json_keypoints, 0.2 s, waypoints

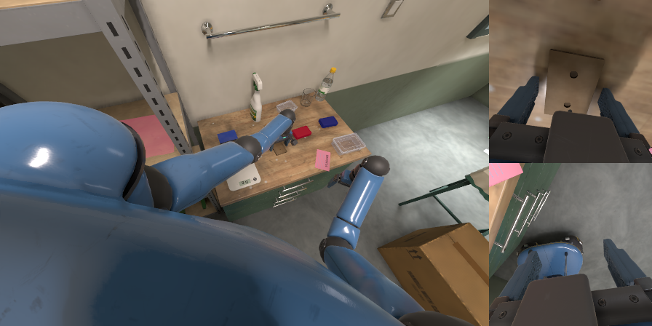R 523 -260 71, 0 0 -100, 0 -100 0, 94. L 668 90 14, 0 0 -100, 73 -68 0, 90. Camera 90 29 788, 44 21 -87, 44 -90 0
{"right": {"points": [523.0, -260.4, 190.9, 523.0, -203.4, 70.9, 523.0, -317.4, 70.9]}, "left": {"points": [668.1, 90.8, 134.3, 707.8, 53.1, 14.3, 627.4, 127.8, 14.4]}}

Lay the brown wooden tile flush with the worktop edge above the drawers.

{"right": {"points": [523.0, -261.0, 191.0, 523.0, -204.0, 71.0, 523.0, -318.0, 71.0]}, "left": {"points": [667.5, 91.3, 134.4, 696.8, 63.4, 14.4, 637.5, 118.5, 14.4]}}
